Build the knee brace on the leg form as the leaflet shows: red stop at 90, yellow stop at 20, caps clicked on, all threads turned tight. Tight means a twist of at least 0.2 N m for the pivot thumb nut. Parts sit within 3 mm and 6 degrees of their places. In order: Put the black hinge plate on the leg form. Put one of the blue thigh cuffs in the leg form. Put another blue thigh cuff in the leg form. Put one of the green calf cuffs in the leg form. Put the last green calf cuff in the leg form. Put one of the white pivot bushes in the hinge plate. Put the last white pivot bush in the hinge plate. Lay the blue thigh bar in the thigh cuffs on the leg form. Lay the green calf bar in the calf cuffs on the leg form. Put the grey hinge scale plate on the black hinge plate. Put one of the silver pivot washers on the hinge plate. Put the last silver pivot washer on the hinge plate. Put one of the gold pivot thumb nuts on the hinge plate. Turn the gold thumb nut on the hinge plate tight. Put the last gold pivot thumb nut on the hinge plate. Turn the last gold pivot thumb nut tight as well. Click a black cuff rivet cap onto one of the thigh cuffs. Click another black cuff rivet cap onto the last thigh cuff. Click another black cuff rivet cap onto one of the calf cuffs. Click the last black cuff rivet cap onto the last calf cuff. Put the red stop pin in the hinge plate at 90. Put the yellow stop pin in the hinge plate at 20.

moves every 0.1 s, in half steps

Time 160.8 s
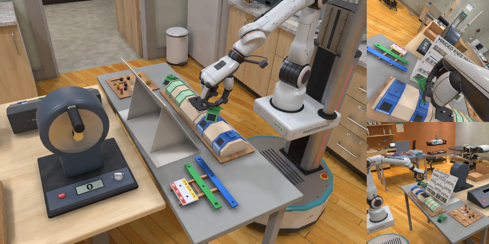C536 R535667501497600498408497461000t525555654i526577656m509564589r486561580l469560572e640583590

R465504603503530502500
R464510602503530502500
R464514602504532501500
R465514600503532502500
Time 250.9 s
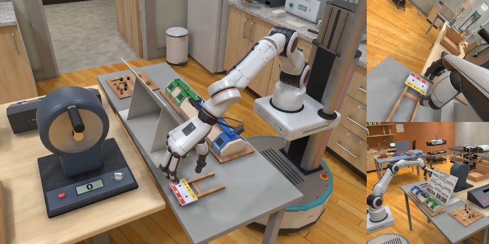C536 R508688432502600501410502456064t521523676i534609678m509609678r486557594l469555585e597613535

R481522489
R490520497
R496516502
R499510502
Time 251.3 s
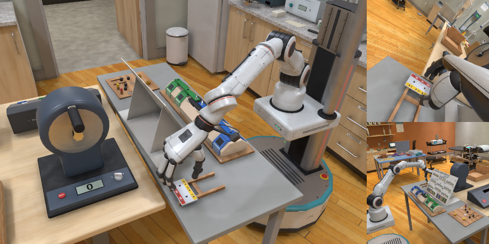C536 R507693431501600501410501456064t521523676i534609678m509609678r486557594l469555585e595616532

R499504502
hold
hold
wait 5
R502496504
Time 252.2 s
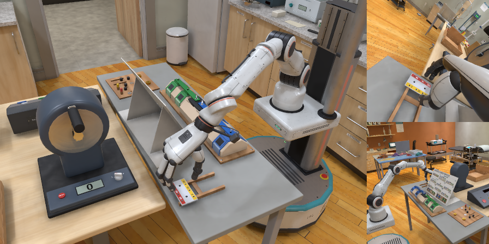C536 R506694431501600500410501456064t521523676i534609678m509609678r486557594l469555585e595616532

hold
hold
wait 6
R502508494
R502520487
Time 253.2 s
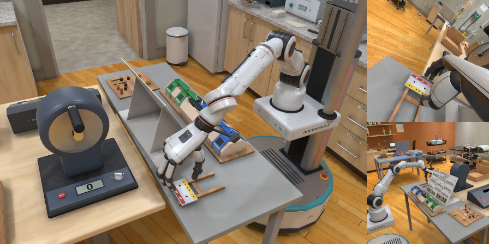C536 R506694431501600500410501456064t521523676i534609678m509609678r486557594l469555585e595616532

R502526484
R501524491500500500500
R502520497
R500516500
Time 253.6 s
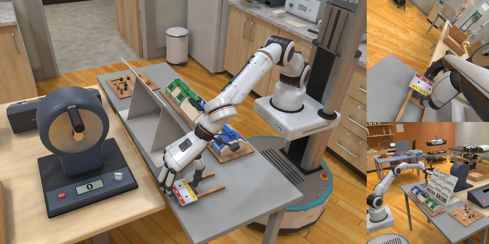C536 R507700428501600501410501456064t521523676i534609678m509609678r486557594l469555585e594620530

R500510500
R500508503
hold
hold
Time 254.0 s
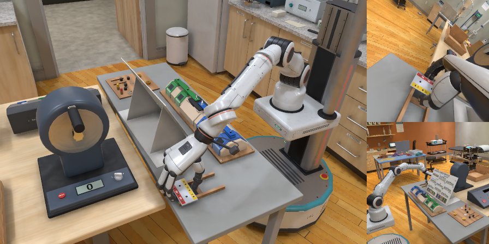C536 R507702428501600501410501456064t521523676i534609678m509609678r486557594l469555585e594620529

hold
Rt500505500i499495500m500495500
hold
Ri500495500m500495500
Rt500499500i500496500m500495500
